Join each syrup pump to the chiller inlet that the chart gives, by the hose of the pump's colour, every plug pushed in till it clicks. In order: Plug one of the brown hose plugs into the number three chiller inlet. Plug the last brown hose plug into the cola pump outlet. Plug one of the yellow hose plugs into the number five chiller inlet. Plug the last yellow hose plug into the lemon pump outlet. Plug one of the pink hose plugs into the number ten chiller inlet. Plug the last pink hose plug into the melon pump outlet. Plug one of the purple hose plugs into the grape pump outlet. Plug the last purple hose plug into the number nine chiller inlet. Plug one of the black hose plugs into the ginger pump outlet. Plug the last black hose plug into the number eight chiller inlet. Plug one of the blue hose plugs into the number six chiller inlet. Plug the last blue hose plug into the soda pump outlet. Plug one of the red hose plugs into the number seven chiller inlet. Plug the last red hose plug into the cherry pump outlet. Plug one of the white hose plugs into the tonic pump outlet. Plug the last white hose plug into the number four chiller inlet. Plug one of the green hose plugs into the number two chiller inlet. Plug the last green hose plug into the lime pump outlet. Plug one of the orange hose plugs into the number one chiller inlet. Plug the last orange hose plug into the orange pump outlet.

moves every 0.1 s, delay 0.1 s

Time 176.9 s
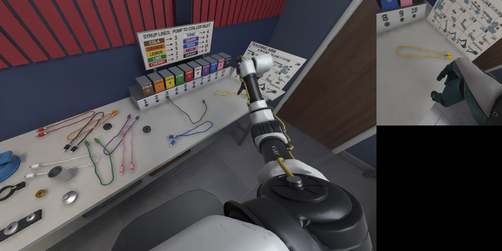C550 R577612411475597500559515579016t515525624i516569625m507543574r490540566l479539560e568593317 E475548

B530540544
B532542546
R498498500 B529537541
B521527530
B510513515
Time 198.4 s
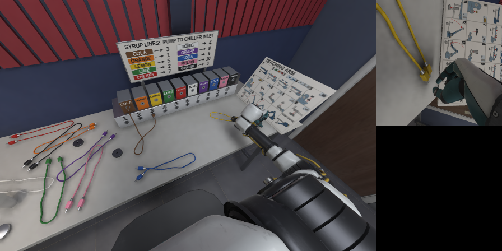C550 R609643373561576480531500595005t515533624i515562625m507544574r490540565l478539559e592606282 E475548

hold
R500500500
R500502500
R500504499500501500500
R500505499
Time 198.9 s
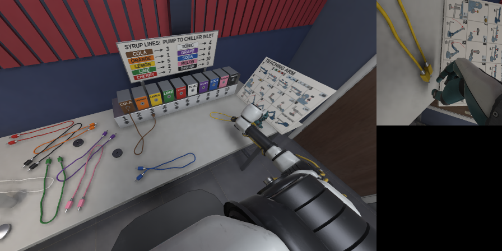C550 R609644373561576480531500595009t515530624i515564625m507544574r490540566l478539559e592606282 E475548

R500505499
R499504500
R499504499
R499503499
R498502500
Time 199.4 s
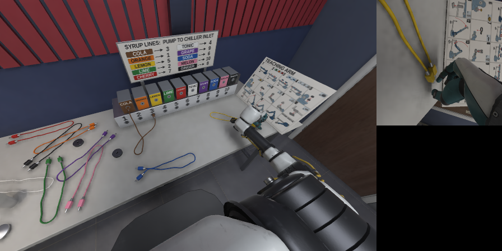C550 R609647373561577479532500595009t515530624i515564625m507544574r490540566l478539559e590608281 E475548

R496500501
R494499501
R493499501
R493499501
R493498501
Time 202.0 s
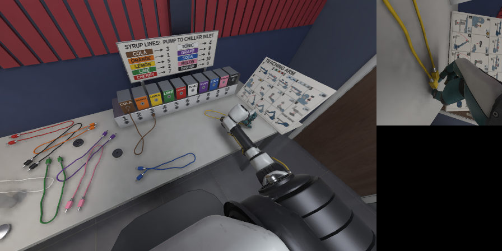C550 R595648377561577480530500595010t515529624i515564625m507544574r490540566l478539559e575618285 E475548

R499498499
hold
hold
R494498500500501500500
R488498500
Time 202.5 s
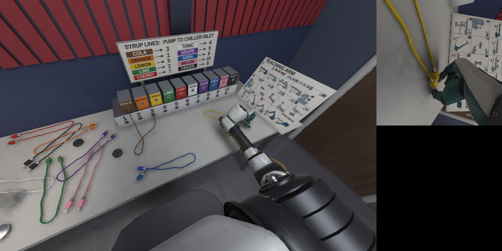C550 R593648377561577481530500595010t515529624i515564625m507544574r490540566l478539559e574618285 E475548

R485498501500502500500
R486498501
R490499500
hold
hold
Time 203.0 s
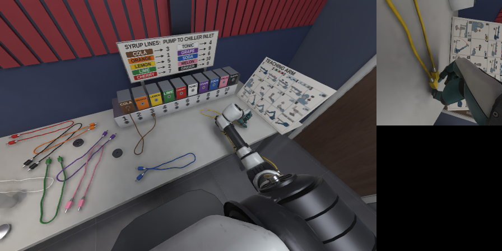C550 R588648378561577479532500595010t515529624i515564625m507544574r490540566l478539559e568621287 E475548

R500498499
hold
hold
R500491499t500496500i499504500
R500483499
R499477499
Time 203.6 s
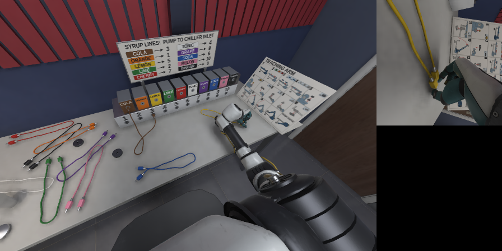C550 R588647378561577479532500595011t515529624i515565625m507544574r490540566l478539559e568621287 E475548

R498476500501501500500
R491479501501503500500i500501500
R484484502501505500500
R483496502
R489506501499503499500
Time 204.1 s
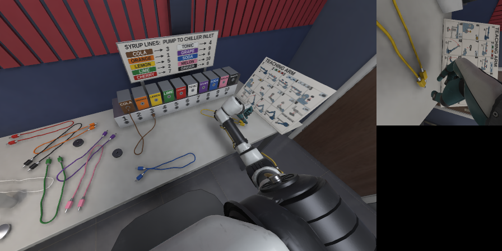C550 R585638378560577478535499594016t515526624i515568625m507544574r490540566l478539559e566619291 E475548

R495508500
hold
hold
hold
R500504498
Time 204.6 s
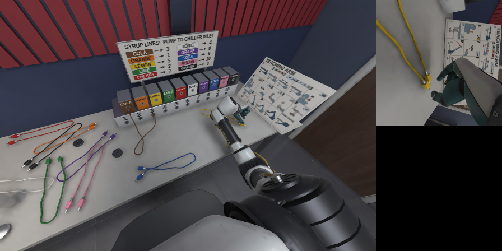C550 R582640379560576476538500593016t515526624i515568625m507544574r490540566l478539559e562621292 E475548

R500511497501499500500
R500516497
R500515498
R499510499
R499510499499500501500
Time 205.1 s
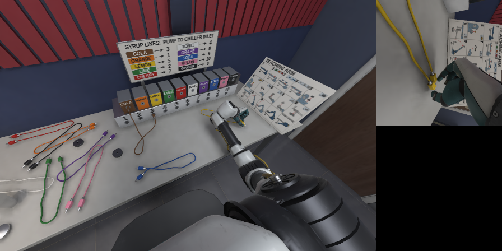C550 R583645379561576478537498593015t515526624i515567625m507544574r490540566l478539559e562622291 E475548

R499511499
hold
Ri501501501
hold
Ri501502501
R499509499t501503500i501499500
R499506499t501514497i502487497m500500498r500500498l501500499
R504505497496500503500t503527491i505475491m500500497r500500497l501500497
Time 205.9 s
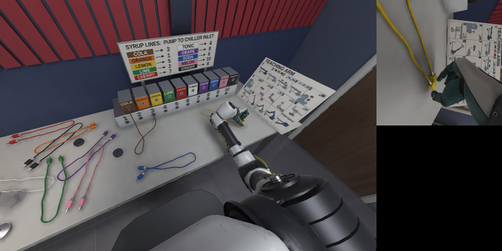C550 R583645380561576478537497593015t515526624i515567625m507544574r490540566l478539559e562622291 E475548

R513505493495500503500t504533485i507466484m500500497r500500497
R515505490495500503500t503524488i505472486m500500497r500500497l501500497
R511503493t503517492i502488495m500500497r500500497
Rt502511496i501494499m500500497r500500497l500500498
Rt500488504i497514506m500500502r500500505l499501504
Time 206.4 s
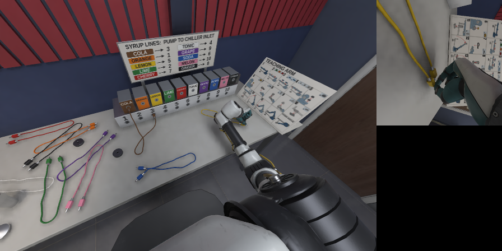C550 R587645377559577475537502593000t515541621i518550619m507544570r490540561l479539555e567620290 E475548

Rr500501505l499501504
Ri497516506l500500503
Ri498513504m499500502r500500502
Ri498510502m499500502l500499501
R499501499i500502500m500500502
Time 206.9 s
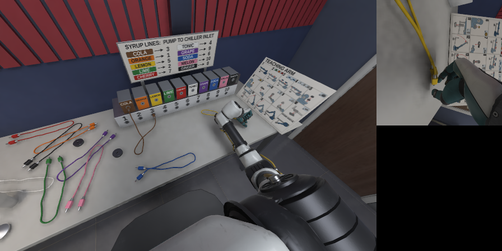C550 R587646377558577475537503593010t515530624i515566626m506544572r490540566l478540559e567620289 E475548

R499502499501500499500i500498499
R499504499502500498500l501500500
R500505499i500497499
R499504499
R496504500i500498499
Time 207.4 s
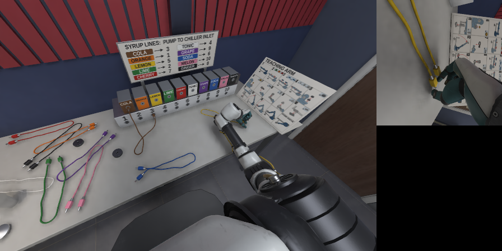C550 R587647377560576476537500593011t515529625i515566626m507544574r490540566l479539559e566621289 E475548

R494504501
R500499500500500500500i500497500
hold
Ri500498500
hold
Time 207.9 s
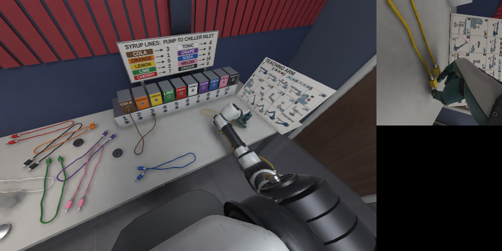C550 R588648377560576477537499593010t515529625i515564625m507544574r490540566l479539559e566621288 E475548

hold
hold
R495499501499503500500
R490499503499506500500i500501500
R486499504500507501500
R486499504500507501500
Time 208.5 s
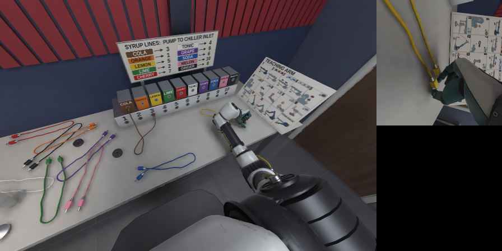C550 R586648378559576474541500591010t515529625i515563625m507544574r490540566l479539559e563621291 E475548

R491499502
R496499501
hold
hold
hold
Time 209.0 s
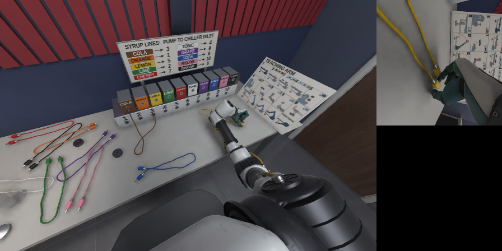C550 R582648379557577470547500589010t515529625i515564625m507544574r490540566l479539559e558621294 E475548

hold
R499491499t500496500i500505500
R499483499i500506500
R499475500
R499475500i500501500
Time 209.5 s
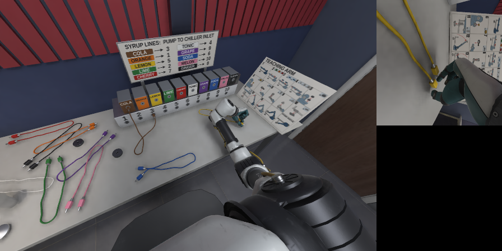C550 R582646378557577470546501589013t515527625i515566625m507544574r490540566l479539559e558621294 E475548

R496484501500498499500
R493497502500496499500
R493502502
hold
hold
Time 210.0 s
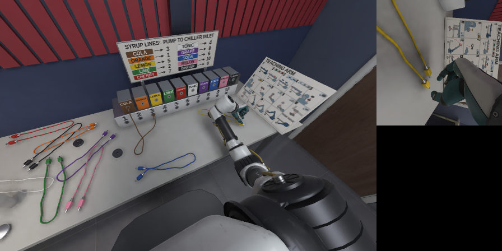C550 R580640380558576472543500590016t515525625i515569625m506544574r490540566l479539559e557621295 E475548

hold
R501505498500499500500
R501512498
R501516498
R500514499
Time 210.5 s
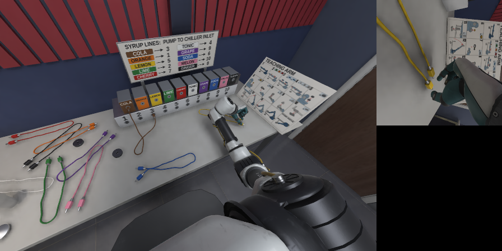C550 R581643380558576472542500591016t515525625i515569625m506544574r490540566l479539559e557621294 E475548

R500510499
R499507499
hold
hold
hold
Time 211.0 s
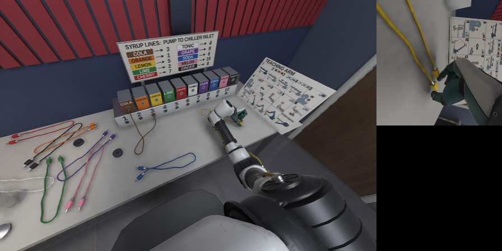C550 R581646380559576473542499591016t515525625i515568625m507544574r490540566l479539559e557622294 E475548

R499502499499500501500t500504500i500497501
R501499498
R508496495t500502500i501500500
R515494491498500501500t501510498i502491498m500500499r500500498l500500499
R513493492t500501500i500497500m500500501r500500499l500500501
R506495496l500500501
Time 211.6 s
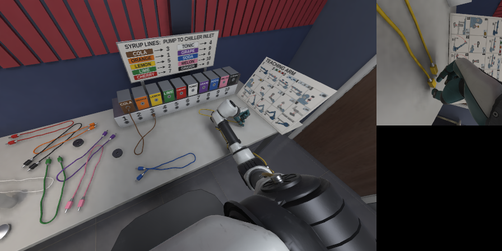C550 R584646378558577472543500590009t515531624i516565625m507544574r490540566l479539559e561621292 E475548

Ri499502501r500500501
Ri500501500
hold
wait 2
R500498499
hold
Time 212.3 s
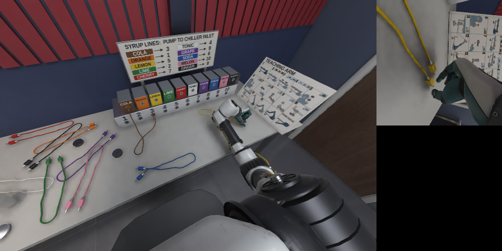C550 R585645378558577472543501590009t515530625i515564626m507544575r490540566l479539560e563621292 E475548

R500498499
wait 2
R500500499
R499502498
R499504498501500500500
R499504498
R499503499
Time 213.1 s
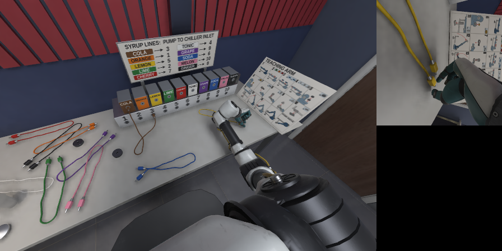C550 R586647377558577472543500590009t515530625i515564626m507544575r490540566l479539560e563621291 E475548

R497501500
R495500501
R493499502
R493499502
R493498502
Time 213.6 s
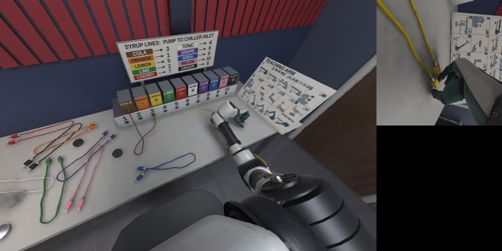C550 R584648378558577473543500590009t515530625i515564625m507544575r490540566l479539560e561622291 E475548

R494498502
R494498502
R494498501
R494498501
hold
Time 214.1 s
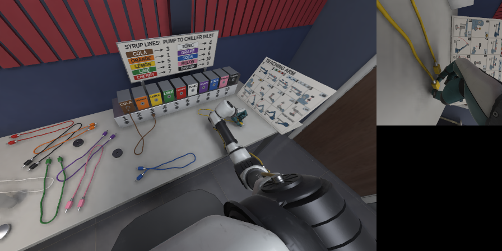C550 R581648379558577473543500590009t515530625i515564626m507544575r490540566l479539560e557622293 E475548

hold
hold
R497498500500499499500i499500500
R495499502500498499500
R495499502
hold
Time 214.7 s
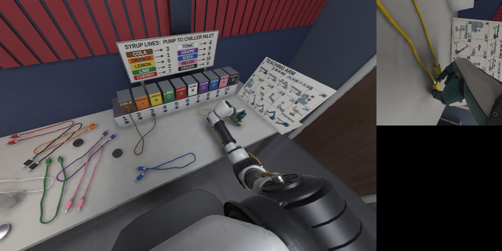C550 R580648380559576473541500591009t515530625i515564626m507544575r490540566l479539560e556622293 E475548

hold
hold
R499490498t500495500i500505500
R499482498i500506500
R500476499
R500477499t500499500i500501500
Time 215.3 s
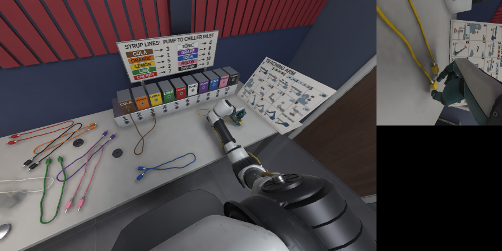C550 R579645380559577474541500591015t515526625i515568626m507544575r490540566l479539560e556622294 E475548

R498485500
R496495500i500499500
R496500500500499500500
hold
R499498499
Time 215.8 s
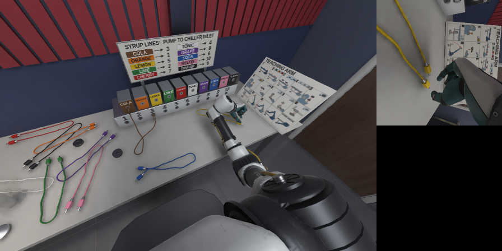C550 R578640381559577474541500591016t515525625i515569626m507544575r490540566l479539560e556621295 E475548

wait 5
R499498499
hold
hold
R500504499
R500511499500501500500
R500515498
R499514499
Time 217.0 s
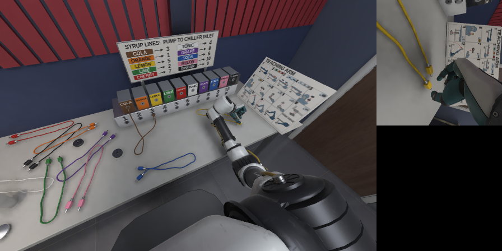C550 R578641381559577474540500592016t515525625i515568626m507544575r490540566l479539560e555621295 E475548

R499511499
R499506499
R500502498
hold
hold
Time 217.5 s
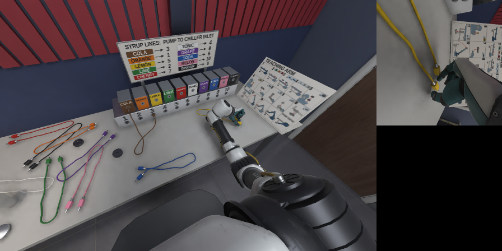C550 R578647381559576474541500591016t515525625i515568625m507544575r490540566l479539560e554622294 E475548

hold
R500502500500499501500
R500503500
hold
Ri500502500
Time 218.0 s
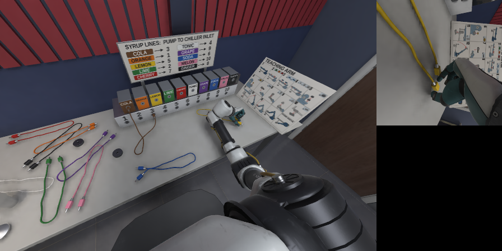C550 R578647382559577475540499591015t515525625i515567625m507544575r490540566l479539560e555622294 E475548

hold
Ri500503501
hold
Rt500506500i500498501
Ri500496500
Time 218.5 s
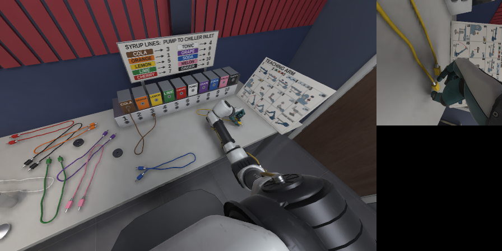C550 R578647382559577475540499591015t515525625i515567625m507544575r490540566l479539560e555622294 E475548

Rt500506500i501494500
Rt500505500i501494500
Rt500505500i501494500
Rt500505500i501493500
Rt500501499i501495499
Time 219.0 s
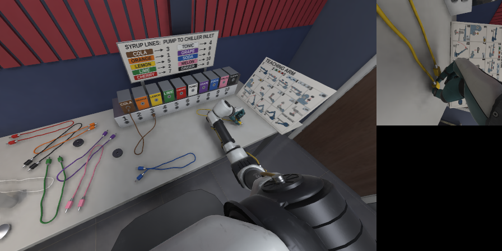C550 R578647382559577475540499591004t515534625i515562626m507544575r490540566l479539560e555622294 E475548

Rt501512496i502486495m500500498r500500499l500500499
Rt503525489i505475488m500500497r500500497l500500497
Rt505536482i507467482m500500497l501500497
Rm500500497r500500497
Rt504534484m500500497r500500497l501500497
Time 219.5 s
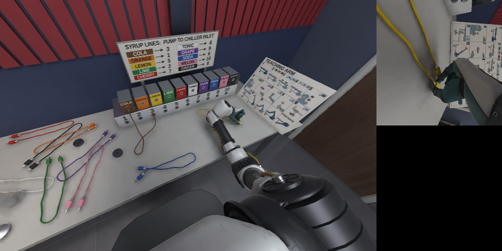C550 R578647382559577475540499592001t515535624i516559625m507544572r491540563l479539557e555622294 E475548

Rt504533484m500500497
Rm500500497r500500497l500500498
Rm500500497r499500497l500500498
hold
R499497498498499500500m500500497r500501498l500501498
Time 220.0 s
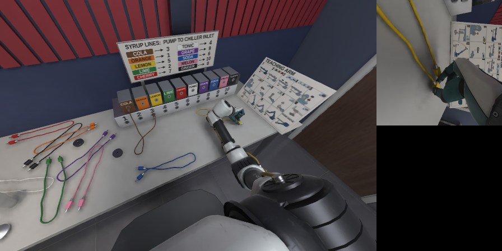C550 R578647382559577475540499592001t515535624i516559625m507544567r490540559l479539554e555622294 E475548

R498485499496498500500
R492472501493493501500m500500497
R479462505487484503500t504531486i506471486m500501498r499501499l500501499
R465465507483476505500t503525490i504477490m500501498
R457475508482472506500t502516494i503484494r500501498l500501499
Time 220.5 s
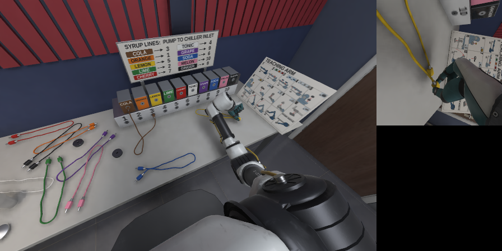C550 R573637383561575474526512596002t515535624i516559625m507545563r490541557l479541552e554620297 E475548

R453486507484470507500i502484494r500501499l500501499
R452492506486469508500r500502499
R452495505488468508500t503519493i502481492
R453496504489467508500t503523491i503478490
R453497504491467507500t504526489i505474488
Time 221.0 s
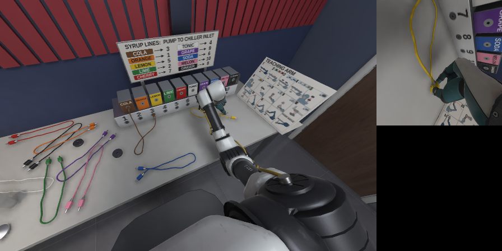C550 R550632387562578488472537589002t515535624i516559625m507545562r490543556l478542551e543618303 E475548

R453498504493467506500t504529487i502471486
R452498503495466506500t507531485i499469483
R453498502496465506500t509532484i504467482
R454498502498466506500t510533484
R454499502500466506500i506468483
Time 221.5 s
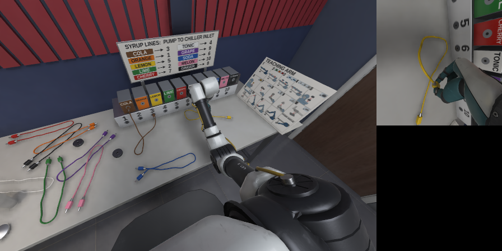C550 R526632390553583514425539553001t513536624i516559625m507545562r490543556l478542551e534617305 E475548

R454499501502465506500
R455499501503465506500
R456500501504466505500
R456503501506466506500t503533483
R458508502508467506500
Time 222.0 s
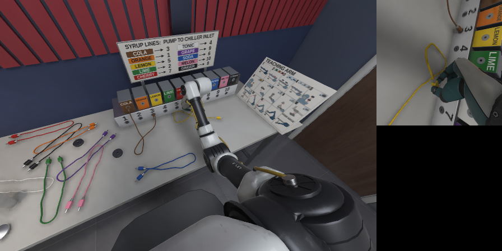C550 R502633393528586543405531502002t519536624i516559625m507545562r490543556l478542551e527616306 E475548

R461515503509467507500t501533484
R468519505509471506500
R481517506508478505500
R491511505506487503500
R497504502504494501500
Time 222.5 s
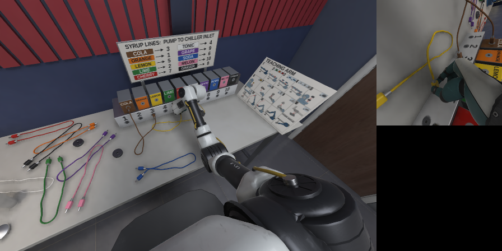C550 R486640396495579561411525461001t519536624i516559625m507545562r490543556l478542551e525615305 E475548

Rt499526488i505473487
Rt497519493i503480492m500500499r500501499
R500498499t497515495i503484494
hold
Rm500500501
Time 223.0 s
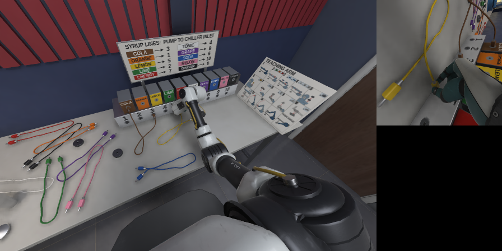C550 R486641397493578562413525458003t516535624i516559625m507545561r490544555l478542551e525615305 E475548

hold
hold
R498497502502498501500
R497495505504497502500t501516494r500500501
R497496506
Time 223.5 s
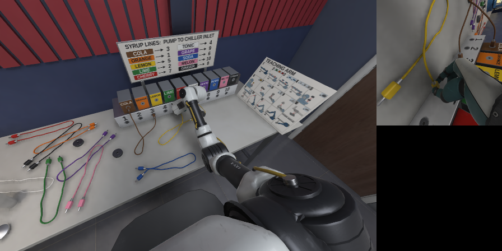C550 R485641398491577563413525458003t515535624i516559626m507545562r490544555l478542551e525615306 E475548

R497497506502499500500
R497498505
R496498504
R497499503
R497498503
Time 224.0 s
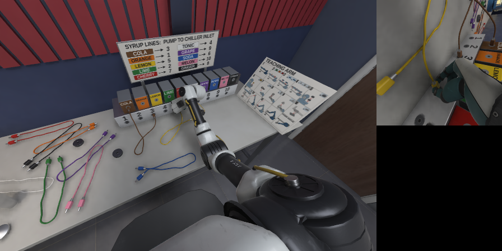C550 R484641401490575565413526457003t515535624i516559626m507545562r490544556l478542551e524613307 E475548

R498498502
R498498502
Rt502519493i503481493
Rt502523491i503477490
Rt502526489i503474488
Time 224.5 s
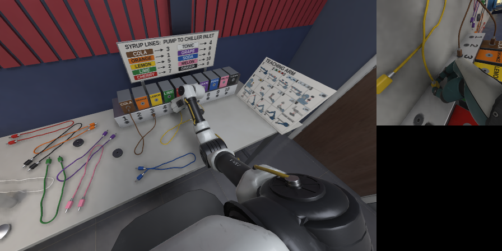C550 R483641403490575565413526457002t516535624i518559626m507546562r490544556l478542551e523612309 E475548

Rt502529487i501471486
Rt503532485i501469483
Rt505533484i504467482
Rt505533484
hold
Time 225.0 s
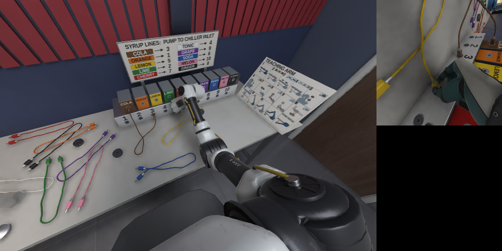C550 R483641402490576565413526457002t516536624i516559625m507546562r490544556l478542551e523612309 E475548

hold
R498497502500498500500t504534483
R497496504499495500500t504535482i507466481
R497496506499493499500
R498498507498492499500
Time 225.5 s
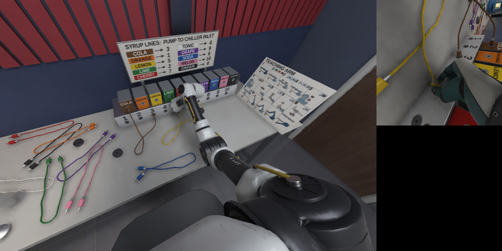C550 R482640403488576563415525453001t519536624i516559625m507546562r490544556l478542551e523611310 E475548

R498498507498492499500t501534482i507465480
R498498508499492500500
R497498508499493500500
R497498508500495500500t498533483
R497498508
